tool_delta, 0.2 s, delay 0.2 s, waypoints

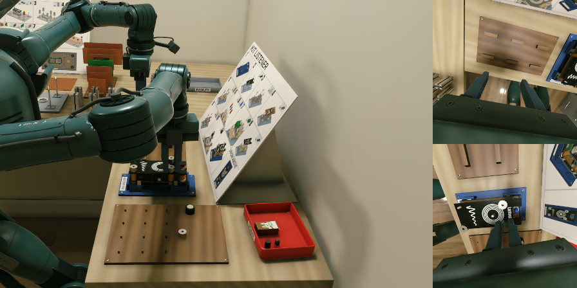R -66 521 886, 1 100 1, 97 -1 22, 14. L -168 453 1123, 0 100 0, 8 0 -100, 68. Base. Camera 584, 3 46 89, 100 -7 0

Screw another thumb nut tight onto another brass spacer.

R500499500500500487495 L500501500500500498500 B500500500
